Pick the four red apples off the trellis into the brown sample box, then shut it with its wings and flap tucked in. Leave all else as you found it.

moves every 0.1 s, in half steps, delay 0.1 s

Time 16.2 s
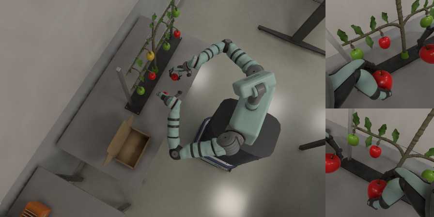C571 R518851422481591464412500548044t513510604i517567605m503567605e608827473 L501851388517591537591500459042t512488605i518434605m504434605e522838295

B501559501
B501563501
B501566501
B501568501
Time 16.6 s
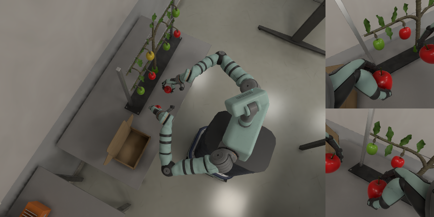C571 R504851394481591464412500547044t513510604i517567605m503567605e592827443 L487851360516591537591500459042t512488605i518434605m504434605e506838264

B501570501
B501570501
B501569501
B501568501
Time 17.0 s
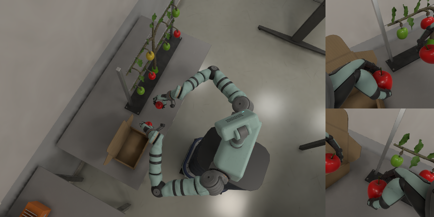C571 R492851370481591464412500547044t513510604i517567605m503567605e581827422 L475850336516591537591500460042t512488605i518434605m504434605e496838243

B501565501
B501562501
B500558501
B500552501
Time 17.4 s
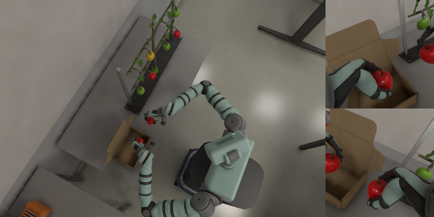C571 R478851344481591464412500547044t513510604i517567605m503567605e568827396 L462851309516591537592500460042t512488605i518434605m504434605e483838217

B501547501
B501541500
B500534500
B500527501
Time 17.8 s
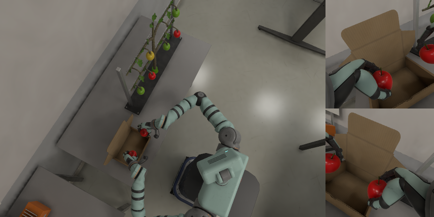C571 R469851325481592464412500547044t513510604i517567605m503567605e558827377 L452851291516591538592500460042t512488605i518434605m504434605e473838198

Lt502481497 B500520501
B500512500
Rt500519497m501492499
hold
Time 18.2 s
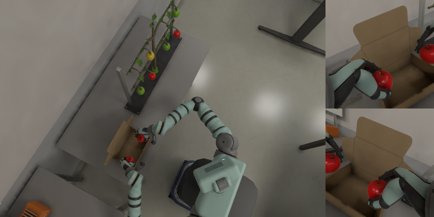C571 R466850318481592464412500547044t513510604i517567605m503567605e554827368 L449851284516591538592500460042t513488605i518434605m504434605e470838189

hold
hold
hold
hold
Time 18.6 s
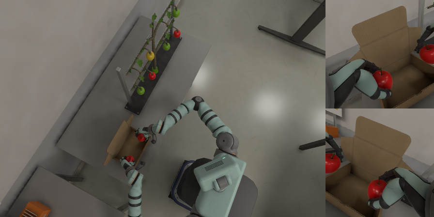C571 R466851319481591464412500547044t512510604i517567605m504567605e554827368 L450851285516591537592500460042t513488605i518434605m504434605e470838189

hold
hold
R494506495498500501500 L504506512502502499500
R482520485497498502500 L503518525503502498500
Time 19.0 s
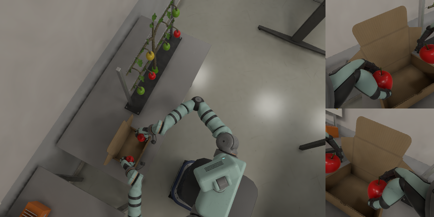C571 R465851319481591464412500547044t512510604i517567605m504567605e553828368 L450851286517591538591500459042t513488605i518434605m504434605e470839190

R470538477495496503500 L500534542506504498500
R460554474493496505500 L500550556508506497500
R467570477493498505500 L501566550508504497500
R479580483495498503500 L502578535
